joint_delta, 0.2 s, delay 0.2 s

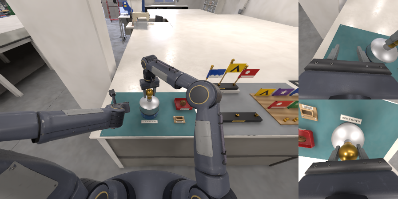R joints -19 54 18 51 -31 89 19, 568 -2 190, -1 0 -100, -29 96 1, 53. L joints -11 9 15 130 79 -45 110, 474 171 202, 80 18 -57, 21 -98 0, 56. Torso joints 552. Base. Head 0 45. Camera 52 0 665, 71 0 -71, 0 -100 0

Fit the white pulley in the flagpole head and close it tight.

R456498395491576484999490 L500500500499500501500500 B500500500 E501500
